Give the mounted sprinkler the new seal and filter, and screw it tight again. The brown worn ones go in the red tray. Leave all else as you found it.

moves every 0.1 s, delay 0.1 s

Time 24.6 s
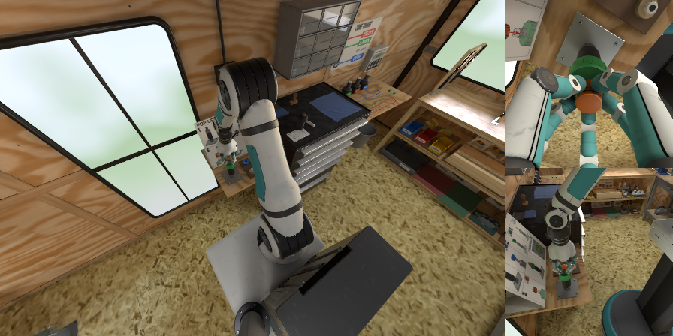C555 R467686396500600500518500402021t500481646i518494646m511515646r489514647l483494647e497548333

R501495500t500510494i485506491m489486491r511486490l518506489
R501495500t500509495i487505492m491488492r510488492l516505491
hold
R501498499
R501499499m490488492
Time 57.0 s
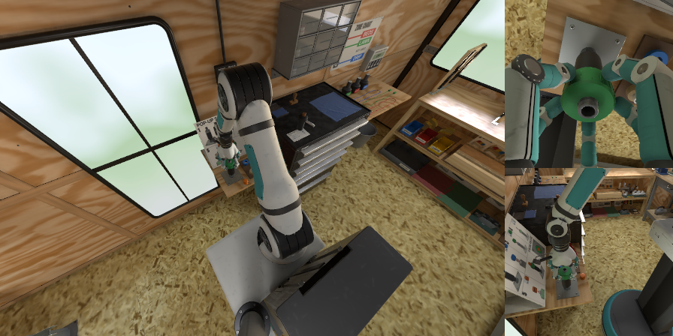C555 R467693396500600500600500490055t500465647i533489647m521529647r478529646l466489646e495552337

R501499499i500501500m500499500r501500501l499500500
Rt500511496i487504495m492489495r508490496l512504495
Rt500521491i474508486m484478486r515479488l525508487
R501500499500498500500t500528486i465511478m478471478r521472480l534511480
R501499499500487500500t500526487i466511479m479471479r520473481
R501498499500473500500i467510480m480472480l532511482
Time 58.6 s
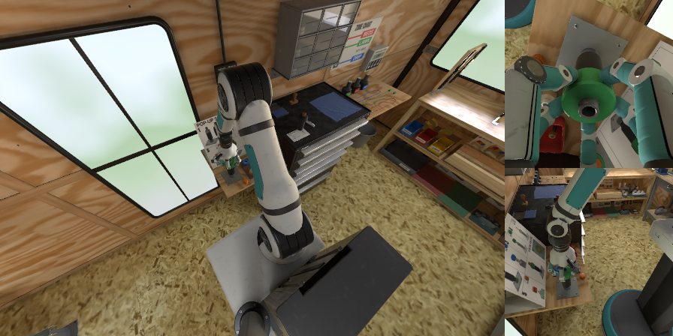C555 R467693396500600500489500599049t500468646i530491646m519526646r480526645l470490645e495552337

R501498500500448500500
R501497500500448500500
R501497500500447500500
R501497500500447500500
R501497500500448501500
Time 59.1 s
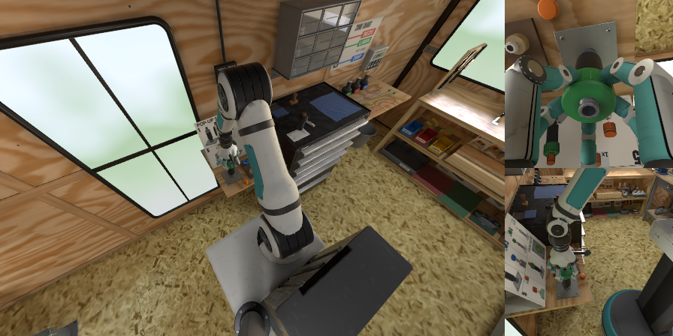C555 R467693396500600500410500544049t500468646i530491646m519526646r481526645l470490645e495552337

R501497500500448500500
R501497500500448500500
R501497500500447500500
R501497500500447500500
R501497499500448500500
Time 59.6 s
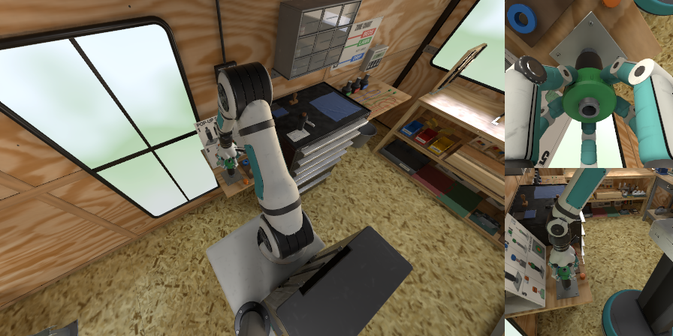C555 R467693396500600500415500448049t500468646i530491646m519526646r481527645l470491645e495552337

R501497499500448500500i466509480m479472480r522475482
R501497499500447500500
R501497499500447500500
R501497499500451500500
R501496499500470500500
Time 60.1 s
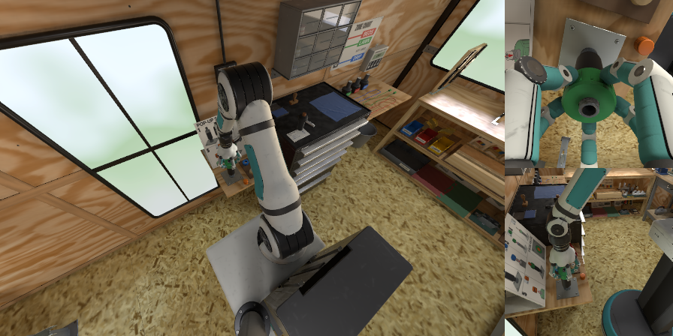C555 R467693396500600500498500400049t500468646i530491646m519526646r481527645l470491645e495552337

R501495499500490500500
R501495499
R501495500
hold
hold
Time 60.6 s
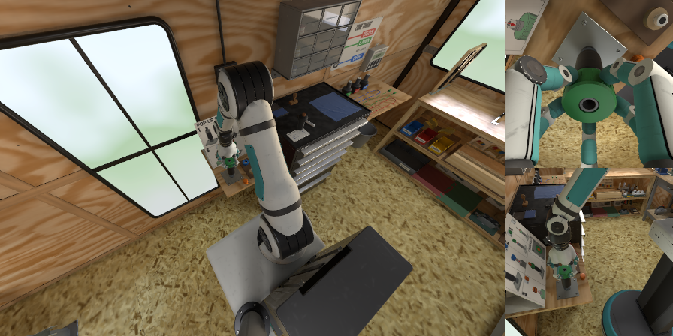C555 R467691396500600500525500403049t500468646i530491646m519526646r481527645l470491645e496551336

hold
R501492499i467510480m478473480
R501484499
R501480499
R501480498
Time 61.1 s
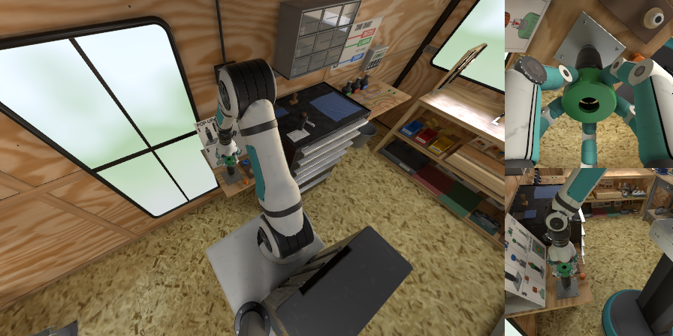C555 R467686396500600500525500403049t500468646i530491646m519526646r481527645l470491645e497549334

R501483492499502500500
R501488484499505500500
R501495473500509500500
R501504463500512500500
R500517461500515500500
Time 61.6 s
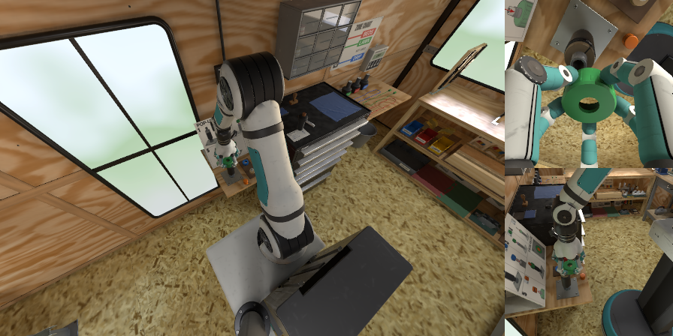C555 R467681387500600500515500401049t500468646i530491646m519526646r481527645l470491645e499544327

R500529466500517500500
R501539474500519500500
R501545482500520500500
R502548488500519500500
R502548493500517501500
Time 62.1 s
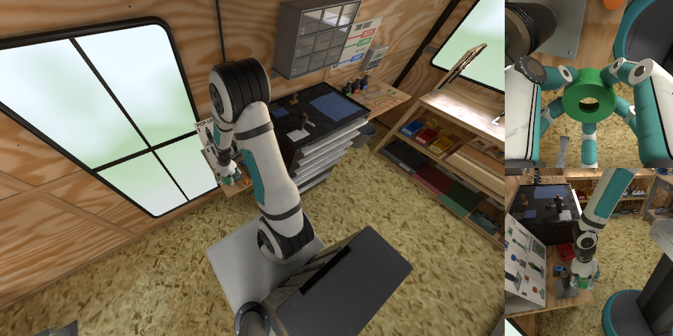C555 R467701372501600500480500402049t500468646i530491646m519526646r481527645l470491645e493547330

R501543496500513501500
R501536498500508500500
R501524498500504500500
R501513499
R501507500
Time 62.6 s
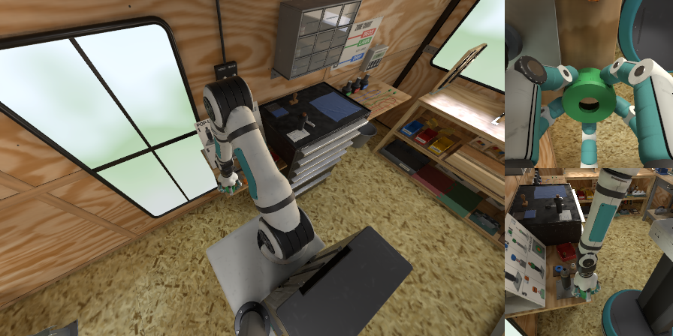C555 R467721371500600499463499407049t500468646i530491646m519526646r481527645l470491645e485561341

R501505500
R501503500
hold
Rr522476483l531509483
hold
Rt500519491i474508487m482479487r517481488l524507488
R501499499501501500500t500507498i491503497m494492497r506493497l509503497
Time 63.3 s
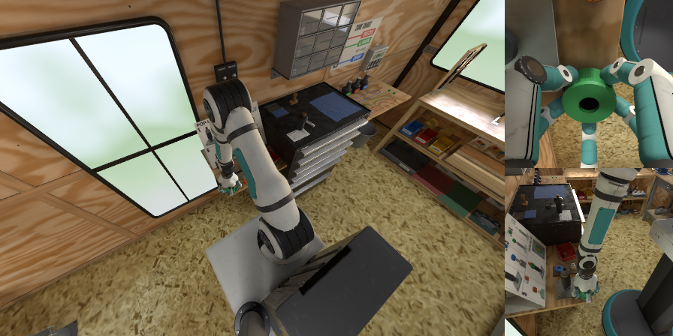C555 R467723371500600499463500407049t500468646i530491646m519526646r481527645l470491645e484564343

Rt500499500i500500501m500500501r500500501l500501500
Ri501500500m500500499r500501500l499500500
Rt500499499m500500499
Ri500500499m500500499r500500499l500500499
R501498500t500498499i502499499m501502499r499502499l498499499
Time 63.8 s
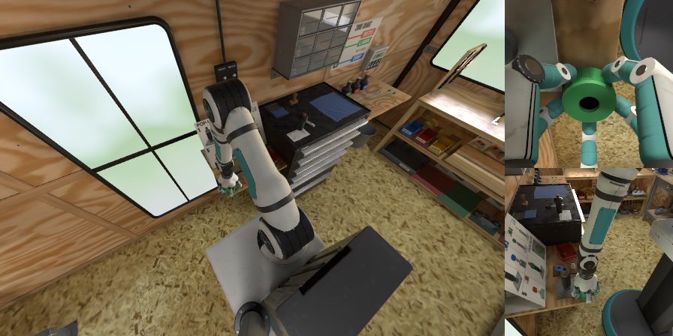C555 R467723371500600500462500407053t500466646i533490647m521528646r480529646l468490646e484563343

R501491500t500493500i507497499m504506500r496506500l493498500
R501482500500501500500t500491501i510496500m506509500r494508500l490496501
R501470500500505500500t500493501i507497501m504506501r495506501l493497501
R501460500500509500500r498502501
R501453502500514500500
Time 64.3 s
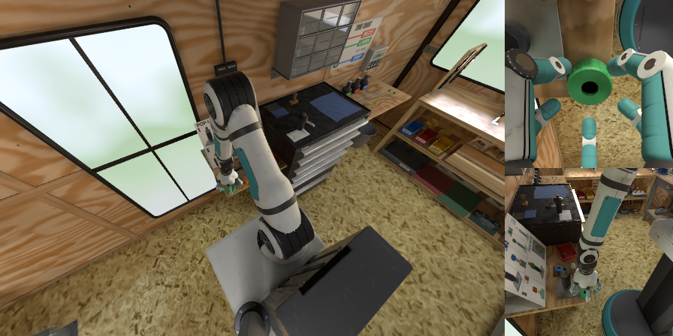C555 R467713371500600501458501409071t500457646i541487646m526535646r474536646l459487646e487558339

R501450506499519500500
R502450511499522500500
R501455517500523500500
R501467525500521500500
R501479532499518500500
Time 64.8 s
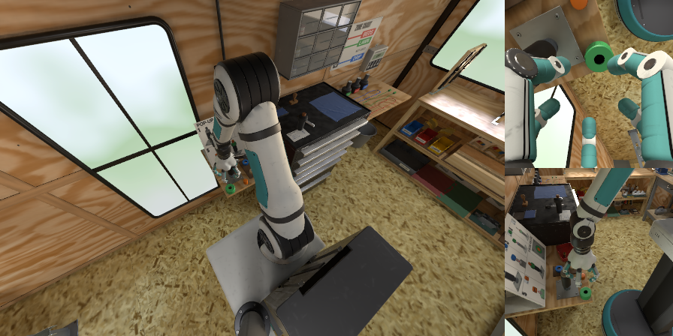C555 R467687377500600501427500432071t500457646i542486647m526535647r475535647l459487646e497543325

R501489537499516500500
R501494538500514500500
R501501528500510500500
R502505517501506500500
R501504508501503500500
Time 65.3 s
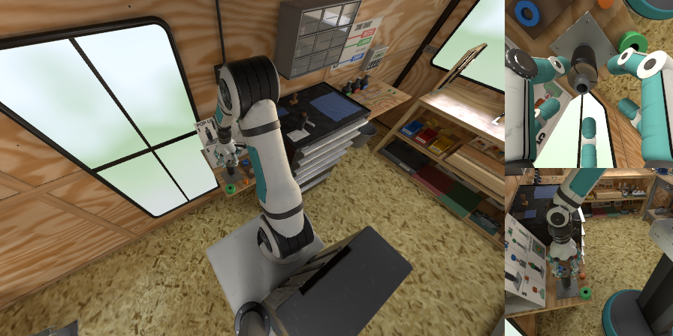C555 R467684394500600499412500453071t500457646i542486647m526535647r475535647l459487646e498547331

hold
R501499499
hold
R501500499t500501500i498501500m499498500r501498500l501500501
R501504499t500505500i495502500m497496500r503496500l504501501
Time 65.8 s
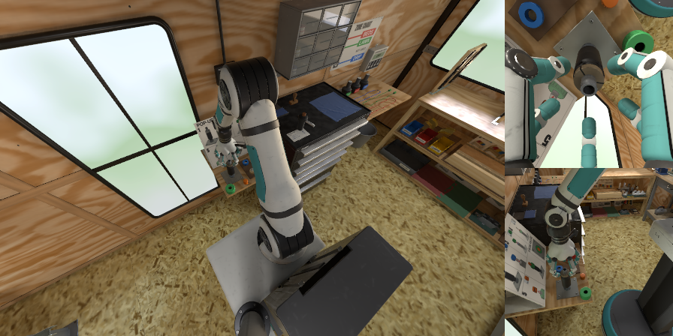C555 R467685396500600500411500454071t500457646i542486647m526535647r475535647l459487646e497548333

R501509499i495502500r503496500
R501512500t500505500i495502500m497496500r503496500l505502500
R501513500t500505500i495501500m497496500r503496500l506502500
R501512500t500504500i495501500m497496500r503496500l506502500
R501510499t500504500i495501500m497496500r503496500l505502500
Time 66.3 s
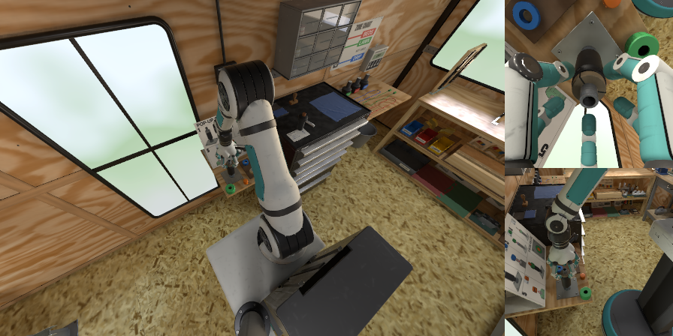C555 R467691396500600500411500454057t500464646i535489647m522530647r479530647l465488647e496550335

R501508499t500504500i495502500m497496500r503496500l506502500
R501505500t500504500i495502500m497496500r503496500l506502500
R501502500t500504500i495502500m497496500r503496500l506502500
Rt500504501i495502500m497496500r503496500l506502500
R501499499t500504501i495502500m497496500r503496500l506502500
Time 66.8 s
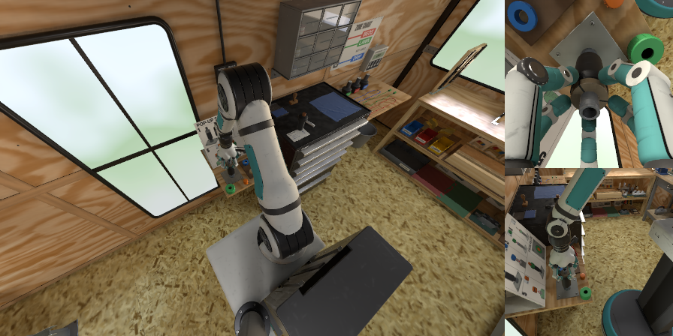C555 R467694396500600500411500454045t500469646i529491647m518525647r482525647l472491647e495553338

Rt500505500i494502500m497496500r503496500l506502500
Rt500506500i499500500m499499500r503496500l501501499
Rt500502499i497501499m498498499r501499499l503501498
Rt500507496i488504494m493491495r506491495l513504494
Rt500513493i479507489m487483490r511484490l522507489
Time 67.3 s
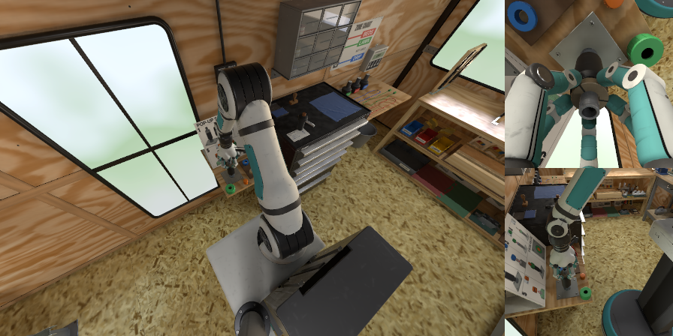C555 R467694396500600500411500454038t500474647i526492648m517522647r485522647l475492647e495552338

R501498499t500518491i474508485m484478486r515479486l527508485
R501493499
R501487500m485480486
R501482500i476508486
R501479500
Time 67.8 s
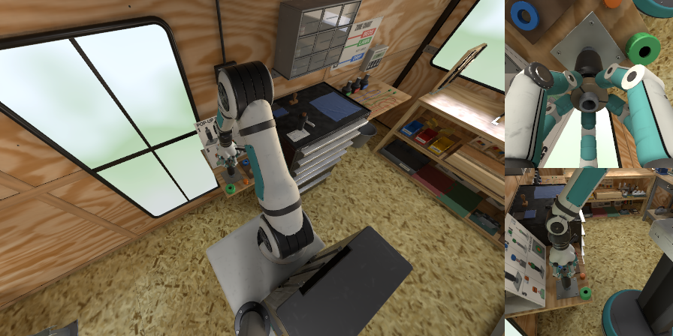C555 R467690396500600500411500454035t500475646i524492647m516520646r485520646l477493647e496551336

R502478499
R503479500500502500500
R510486504500504500500
R519494510500507500500
R528503515501512500500
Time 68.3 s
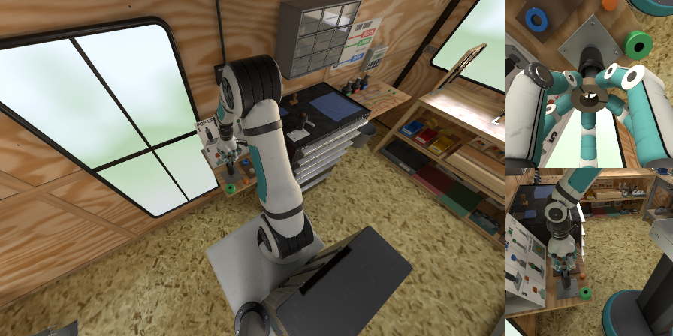C555 R470681398500600500409500458035t500475646i524492646m516520646r485520646l477493647e499546331

R536511518502516500500
R540517520502519500500
R540520521502522501500
R540521521503524501500m484481486r516481486
R540522520503524500500
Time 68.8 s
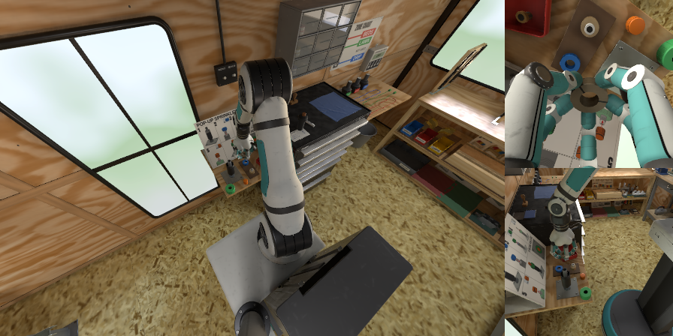C555 R489689408499600503400500492034t500475646i524492646m516520646r485520646l477493647e506550339

R539522519503524500500
R539523520503524501500
R539523520502524501500
R539523519502522501500
R537522518503519501500
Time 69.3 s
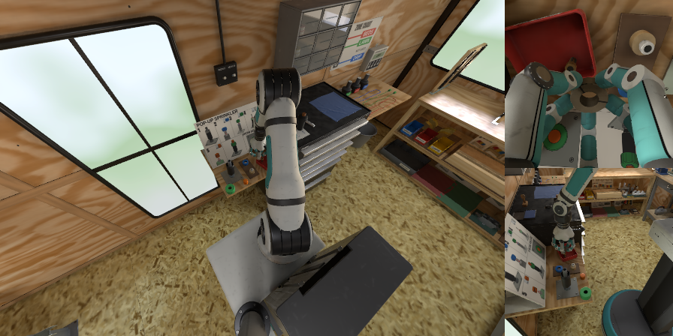C555 R511702420500600507407498537034t500475646i524492646m515521646r485520646l477493647e515560350

R533520517503516501500
R525515512502511501500
R517510508501507501500
R508505503
hold
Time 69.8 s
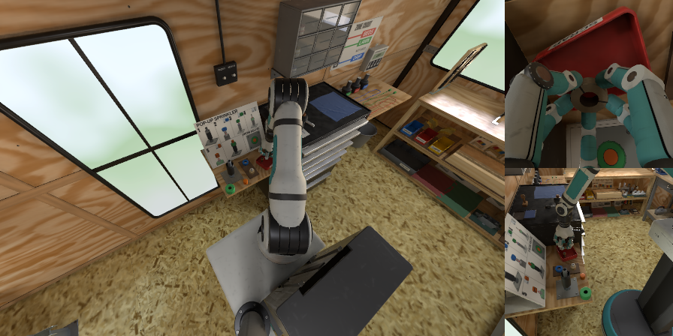C555 R524711427500600509418494557034t500475646i524492646m515521646r485520646l477493647e523569357

hold
R500499499t500516492m483482487l526507486
R500500499
R501506500
R501513501
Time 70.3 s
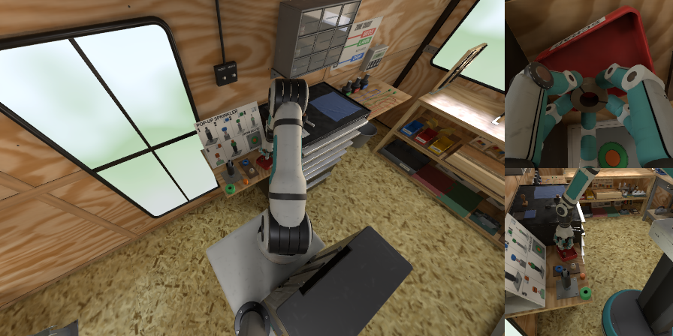C555 R525712427500600510418494557035t500475646i524493646m515521646r485520646l477492647e523570357

R501515501500501500500
R501513501
R501510500
R501507500
R501503500
